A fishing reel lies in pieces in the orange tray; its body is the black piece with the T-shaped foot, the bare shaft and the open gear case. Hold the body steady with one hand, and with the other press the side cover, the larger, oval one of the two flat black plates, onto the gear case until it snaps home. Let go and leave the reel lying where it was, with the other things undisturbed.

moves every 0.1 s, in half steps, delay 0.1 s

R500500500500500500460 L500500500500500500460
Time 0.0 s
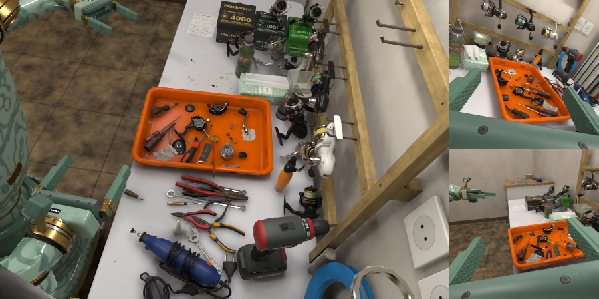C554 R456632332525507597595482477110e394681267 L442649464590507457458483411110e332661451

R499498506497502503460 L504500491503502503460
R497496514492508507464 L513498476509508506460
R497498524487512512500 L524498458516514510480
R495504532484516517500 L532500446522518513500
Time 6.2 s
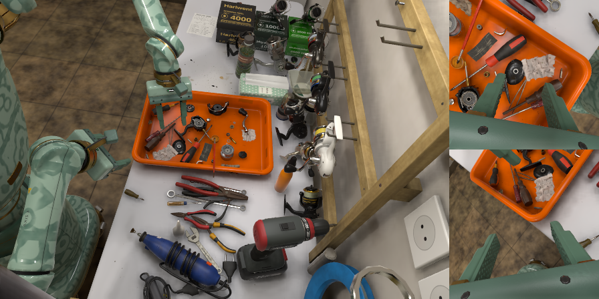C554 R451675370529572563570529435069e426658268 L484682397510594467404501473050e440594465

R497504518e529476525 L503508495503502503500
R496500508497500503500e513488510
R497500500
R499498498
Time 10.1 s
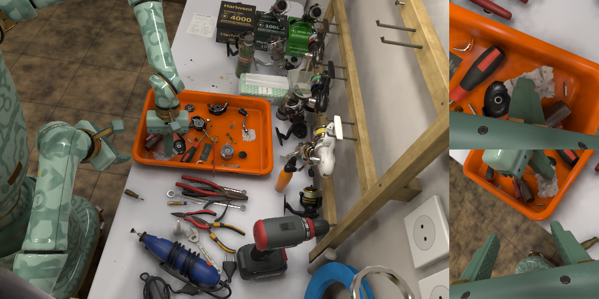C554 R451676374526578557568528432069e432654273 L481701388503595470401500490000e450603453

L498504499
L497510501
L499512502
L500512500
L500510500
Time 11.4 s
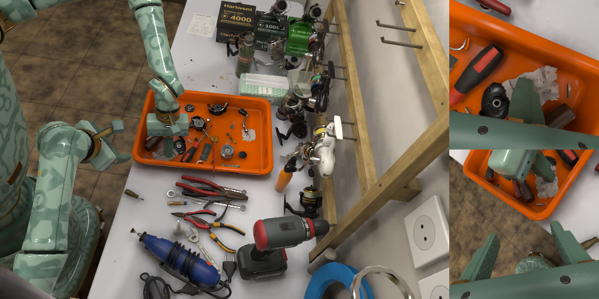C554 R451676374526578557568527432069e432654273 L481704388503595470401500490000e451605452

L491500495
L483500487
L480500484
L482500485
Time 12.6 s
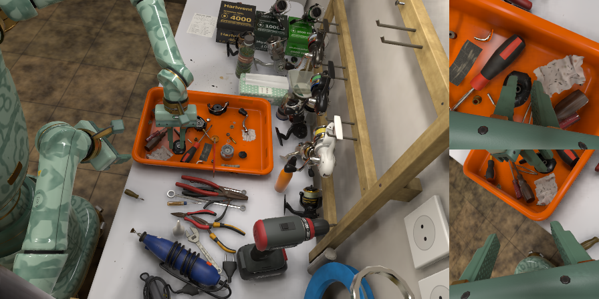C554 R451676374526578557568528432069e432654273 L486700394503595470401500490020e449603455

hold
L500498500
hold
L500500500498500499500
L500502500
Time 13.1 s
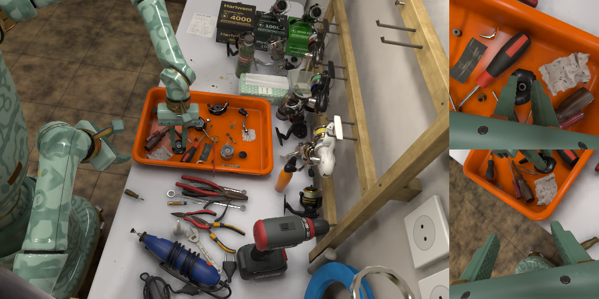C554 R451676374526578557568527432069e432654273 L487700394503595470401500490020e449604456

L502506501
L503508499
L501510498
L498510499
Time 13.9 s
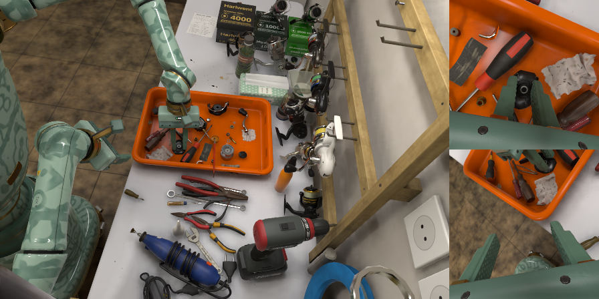C554 R450676374526578557568527432069e432654273 L488702394504595469401501490020e450605454

hold
hold
hold
hold
L499502502500500500516
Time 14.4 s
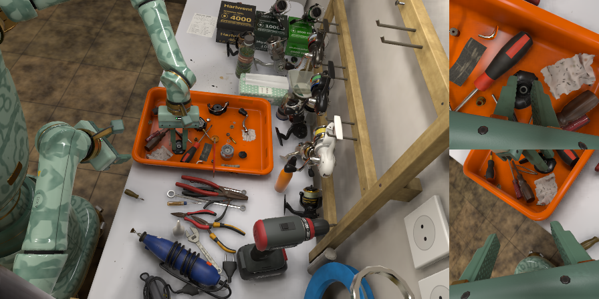C554 R451676374526578557568527432069e432654273 L487702394503595469401500490020e450605455

L499506502500500500528
L500508500e505500491
L500508500e506496489
L500508500e506498489
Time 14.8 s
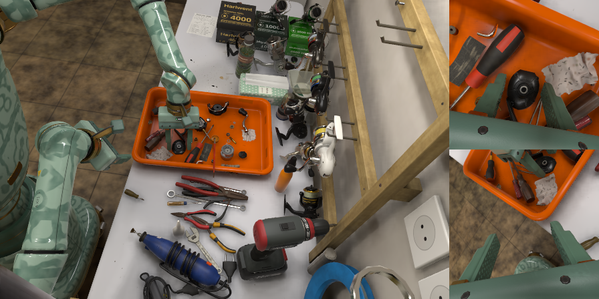C554 R451677374526578557568527432069e432654273 L487704394503595469401500490048e450606454

L497508501e501498496
hold
hold
hold
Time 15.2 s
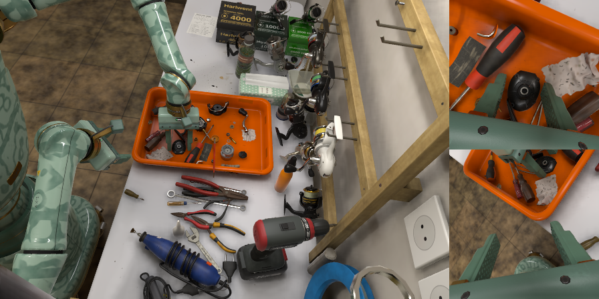C554 R450676374526578557568527432069e432654273 L488704394504595469401501490048e450605453

hold
L497508501499500502493
hold
L497508501502500501493
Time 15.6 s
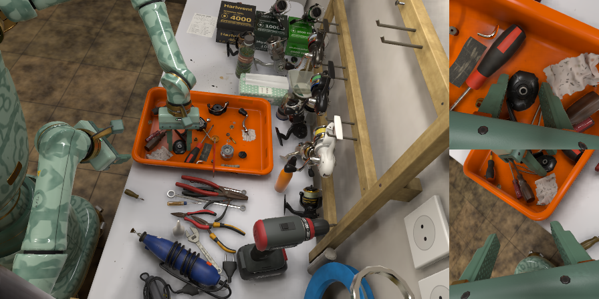C554 R450676374526578557568527432069e432654273 L488704394504595468401501490042e450605454

L497508501502500501500
L496502499499500502493
L494490498
R507502509498502499500 L494476498502496501500
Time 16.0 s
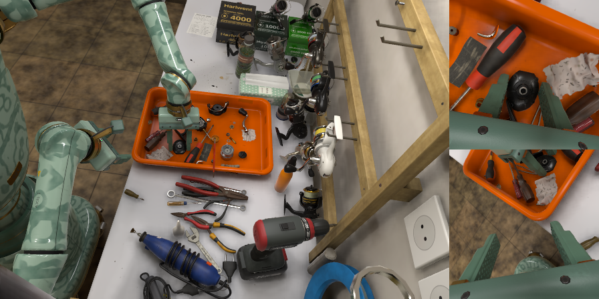C554 R451677374526578557568528432069e432654273 L488704394504595468401500490041e450605453

R521506523495504496500e523478525 L499464502502492501500
R540514542492506493500e539456544 L503460516500484500500
R558522557486508491500e547440564 L510458536500478500500
R568526565484510490500e545432580 L516464550500474500500
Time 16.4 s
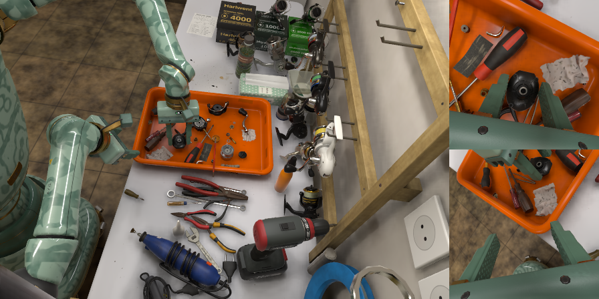C554 R457679380530579553567522429069e436650278 L488697396506595469402500482041e449600455

R569530566485510488500e538430588 L519474558499474502500
R570534564485512488500e527436593 L521484563499474502500
R569538562485512488500e516442600 L523490566502472501500
R568542557487510489500e500464598 L520496567502472501500
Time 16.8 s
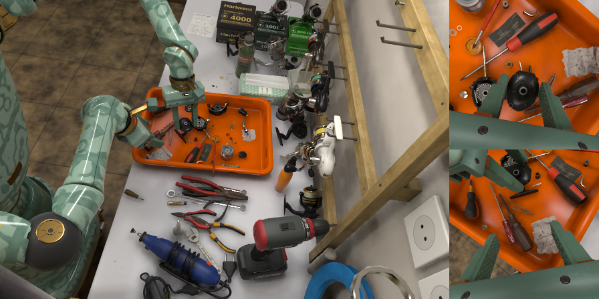C554 R472686394540582541562509422069e444636296 L492692409511595471407499463041e443597463

R565546554491508490500e484498590 L520498563500474500500
R552542543494504493500 L517500553500478500500
R532532529 L511502538502486501500
R516518514 L508500520502492501500
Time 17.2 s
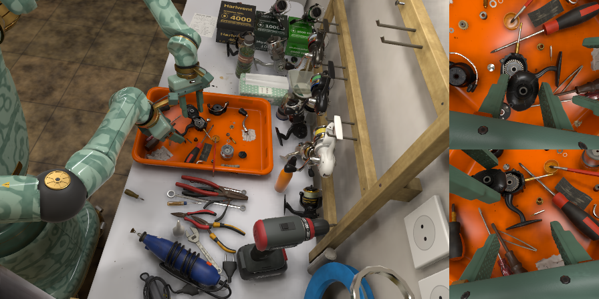C554 R484695404546582533559500419069e442634315 L496692421515595473415499447041e439597468

R505508504
hold
L498498499
hold
hold
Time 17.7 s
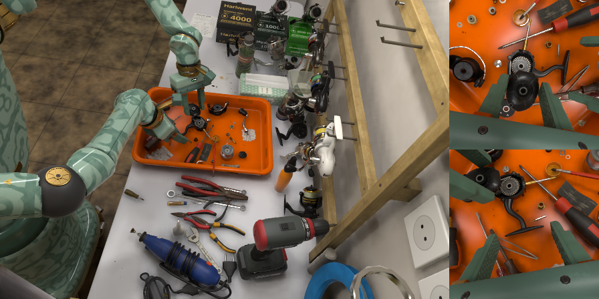C554 R486697405546582534559500419069e441635318 L497692423516595474416499446041e438597468

hold
R497498501
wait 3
R500500500
R503504503
R505506504
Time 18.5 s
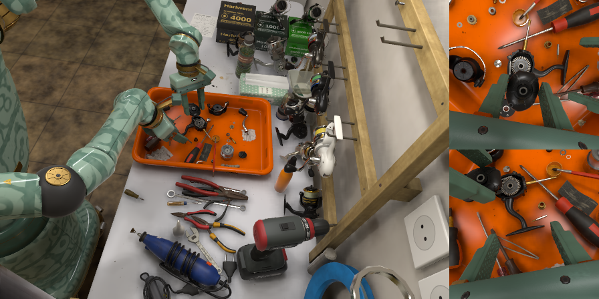C554 R485697405546582534559500419069e441635318 L497692422516595474416499446041e438597468

R507508505
R507506505501498498500
R506506507
R506506507
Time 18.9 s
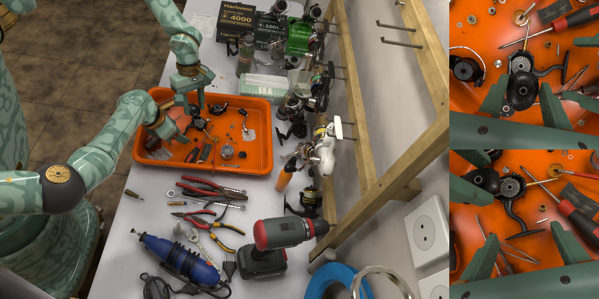C554 R487699406546582534559500420069e440637320 L497692422516595474416499446041e438597468

R506506507
R506506507500498500500
R503508503
R500510500
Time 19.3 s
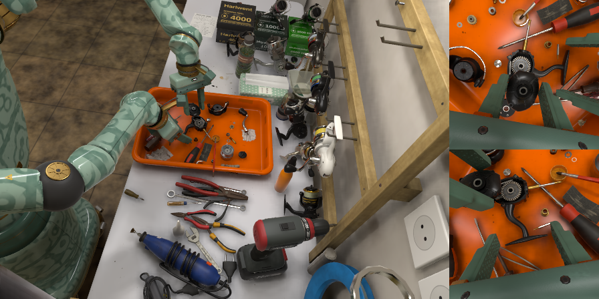C554 R488700407546582534560500420069e438638323 L497692422516595474416499446041e438597468

R501510498
R500510500
R498510499
R498512499
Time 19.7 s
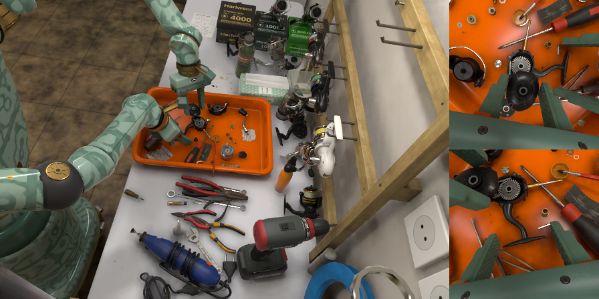C554 R489702407546582535561500420069e438639323 L497692422516595474416499446041e438597468

R498512499
R500498500
hold
hold
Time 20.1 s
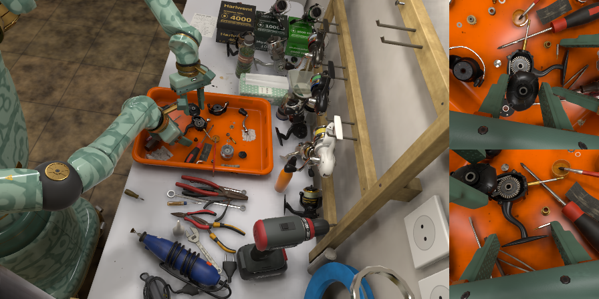C554 R489704407546582535561500420069e437640323 L497692422516595474416499446041e438597468

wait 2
R498500499
hold
R498496499
R498492499500500500495
hold
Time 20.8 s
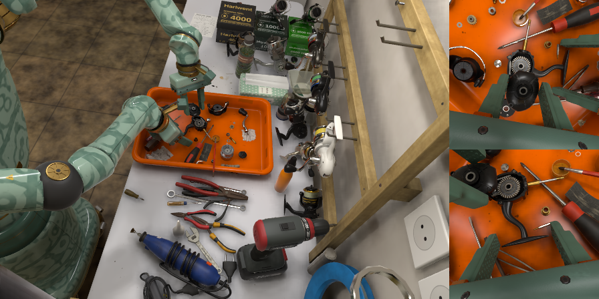C554 R489703407546582535561500420069e437639323 L497692422516595474416499446041e438597468

R500496500
R500498500500500500495
hold
R498498499500500500495
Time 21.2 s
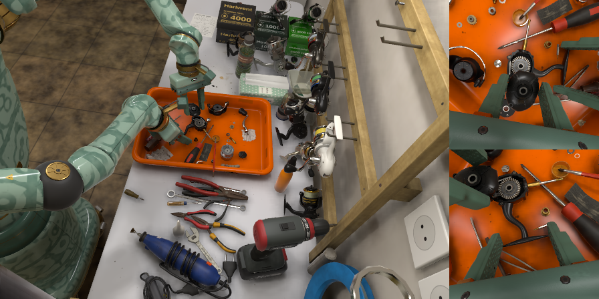C554 R489703407546582535561500420061e438639323 L497692422516595474416499446041e438597468

hold
hold
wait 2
L507506494500498500500
L513514488501496498500
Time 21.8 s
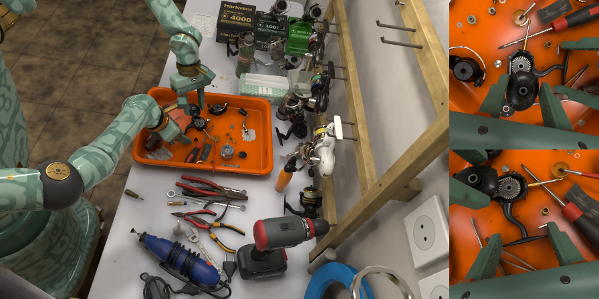C554 R489703407546582535561500420060e438639323 L497692422516595474416499446041e438597468

L518522481501494498500
L519528484501494498500
L513526488
L506518496
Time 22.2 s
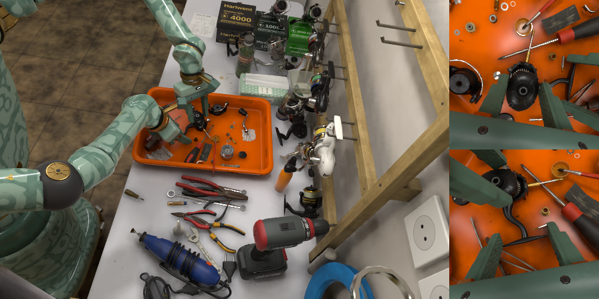C554 R489703407546582535561500420060e438639323 L501697419517595475418500443041e443600464

hold
hold
hold
L501500498
hold
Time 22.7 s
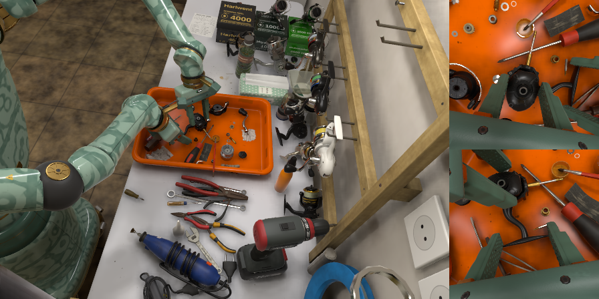C554 R489703407546582535561500420060e438639323 L501699419518595475418500443041e444601463

L501504498500498500500
L501508498
L498510499
L498508499
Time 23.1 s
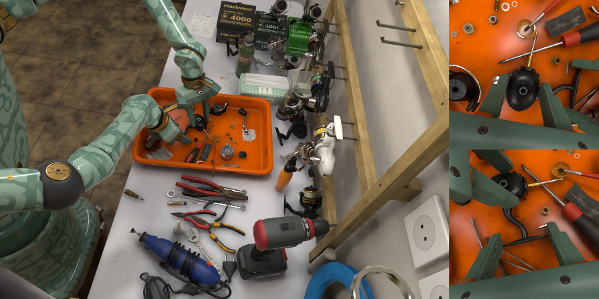C554 R489703407546582535561500420060e438639323 L502700418518595475419500442041e444602462

L498498499
hold
hold
hold
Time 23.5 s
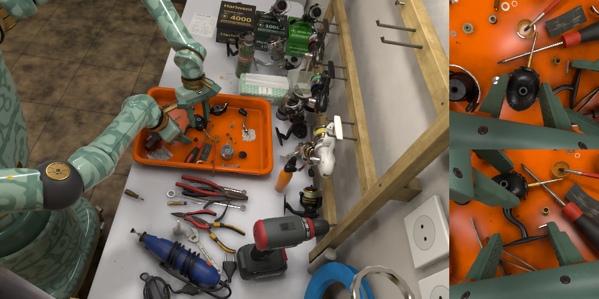C554 R489703407546582535561500420060e438639323 L502700418518595475419500442041e444602462

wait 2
L501500496500500500504
L502500494
hold
L501500498498500499510
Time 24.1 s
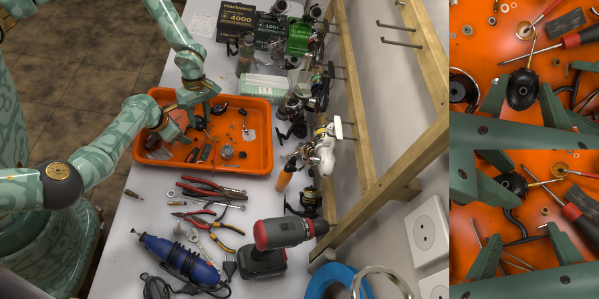C554 R489703407546582534560500420060e438639323 L502700418518595475419500442041e445602462

L501498498498500499505
L500498500
hold
L498496499
L497486501
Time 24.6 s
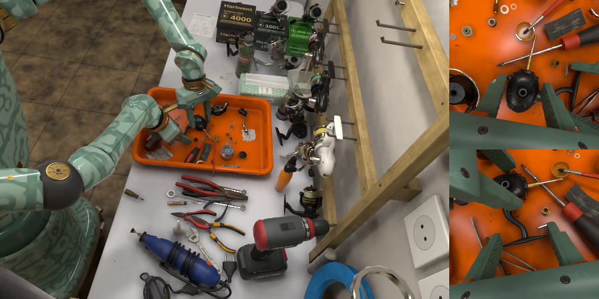C554 R489703407546582535561500420060e438639323 L502700418518595475419500442046e445602462

L496478505
L497482503
hold
hold
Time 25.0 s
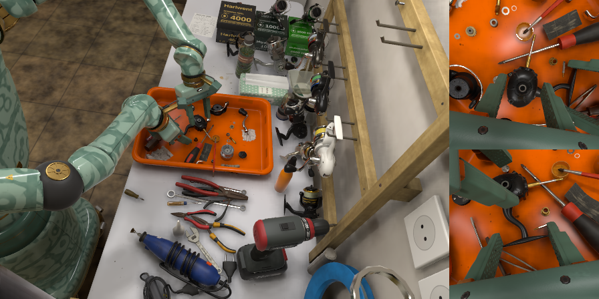C554 R489703407546582535561500420060e438639323 L502697418518595475419500442046e443600463

L500500500500500500460
L499498502500500500460
L497498501500500500460
L498498499500500500483
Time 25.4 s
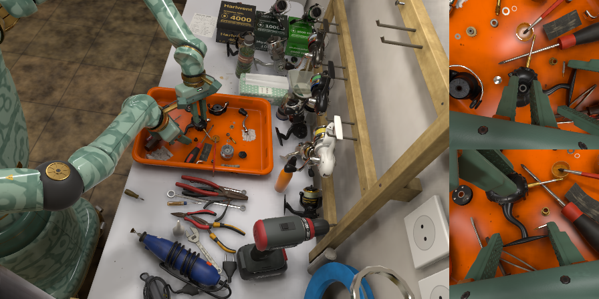C554 R489703407546582535561500420060e438639323 L502697418518595475419500442004e444600463

L500500500
L500508500
L498516499
L501512496
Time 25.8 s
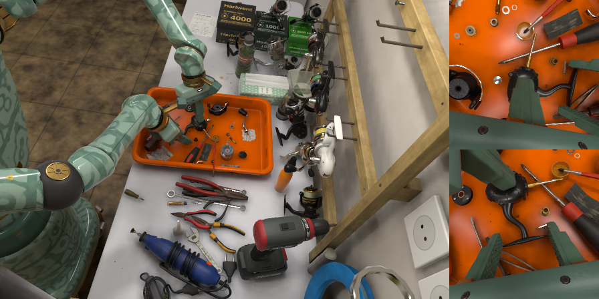C554 R489703407546582535561500420060e438639323 L502698418518595475419500442000e444600463

L502512494
L503514492
L503516492
L502520494
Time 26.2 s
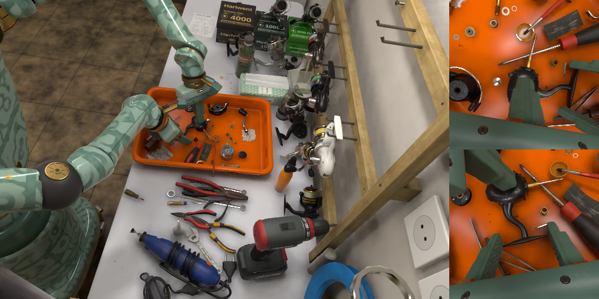C554 R489703407546582534560500420060e438639323 L502698418518595475419500442000e444601462

L502524494
L501528496
L501530496
hold
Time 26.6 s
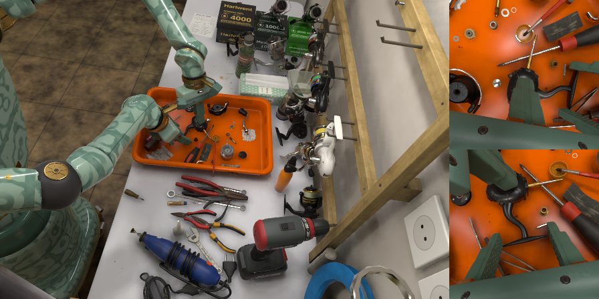C554 R489703407546582534560500420060e438639323 L502698417518595475419500442000e445601462

hold
R499498504500498500490 L497510503
R499498504500498500510 L493492506500500500500
R499498502500498500508 L493482506
L495472502500500500530
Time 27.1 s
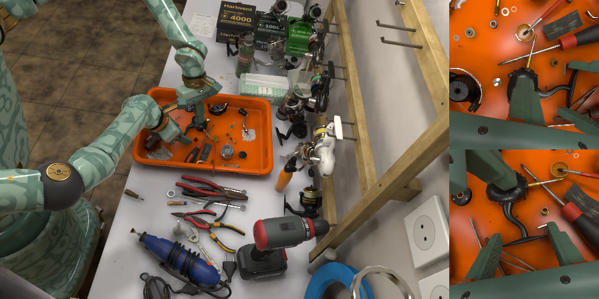C554 R489703407546582534560500420060e438639323 L502697418518595475418500442000e444600462

L498468499
R498496499 L501464498
R493480495 L498462499
R486458491 L496458500
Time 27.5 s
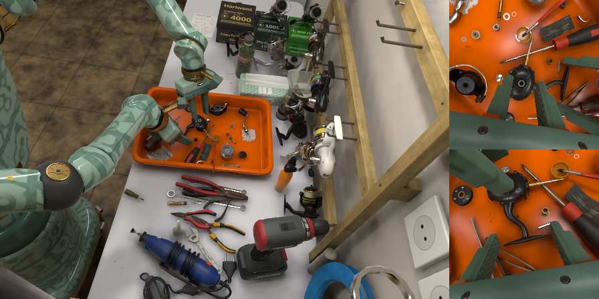C554 R489702407546582535560500420068e438639323 L502691418518595475418500442030e442597463

R472440477 L487448500
R457430467 L480438501
R445432458 L469436503e463466525
R440440454 L458442504e457472531
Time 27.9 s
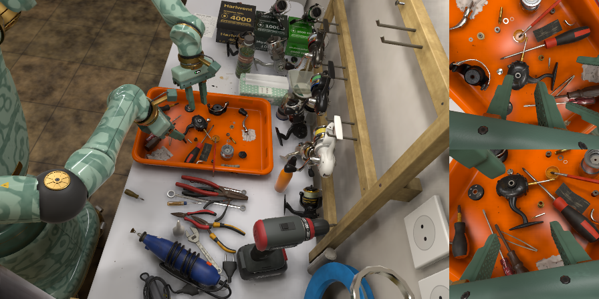C554 R482689402547581535560500420068e443632315 L499679419518595475418500442030e438590466

R436448453 L450450503
R438456454e514452456 L450460503
R451468465e510450474 L459472502
R470480478e506464485 L471484502
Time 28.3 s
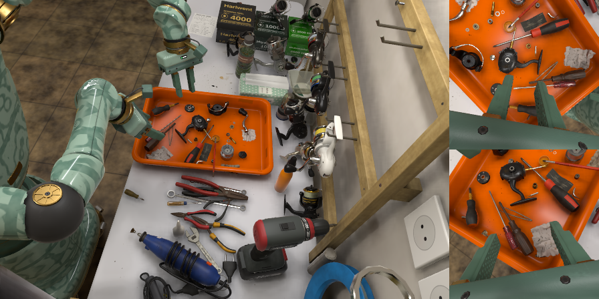C554 R469679393547581535561500420068e447623303 L489669419518595475419500442030e429585472

R486492491 L487494501
R495498496
hold
hold
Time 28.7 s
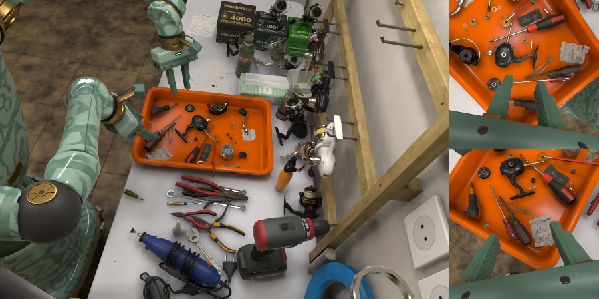C554 R466678391546582535560500420068e447618301 L487668420518595475419500442030e426584474

L498498499
hold
hold
hold
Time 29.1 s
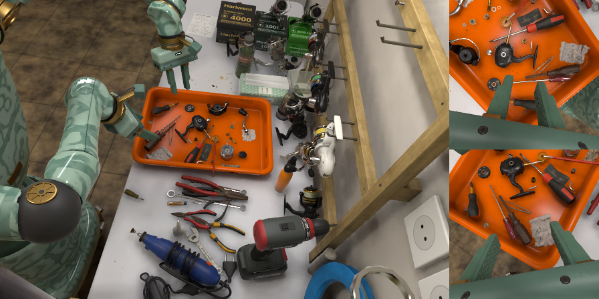C554 R466678391546582535560500420068e447618301 L487668420518595475419500442030e426584474

hold
hold
hold
hold
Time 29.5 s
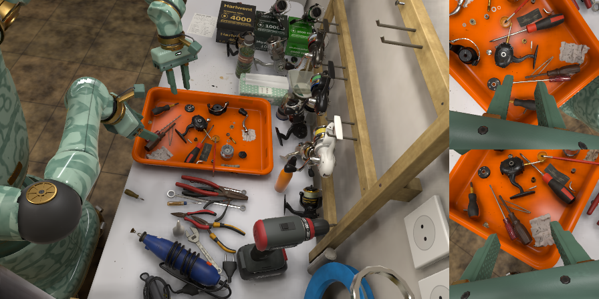C554 R466678391546582535561500420068e447618301 L487668420518595475419500442030e426584474

done
